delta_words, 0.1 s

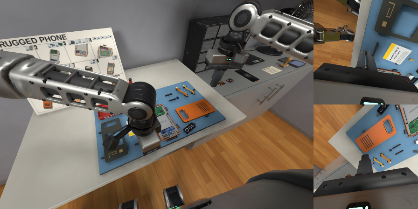R 223 269 360, 0 100 0, -100 0 -2, 0. L -36 370 155, -1 100 -1, -43 0 90, 6. Base. Head -15 47. Camera 409, 0 74 68, 100 0 0

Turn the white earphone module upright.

R down 1 open 1 L right 2 down 2 away 1 tipnear 6 tipleft 13 close 1 B500500500 E499500
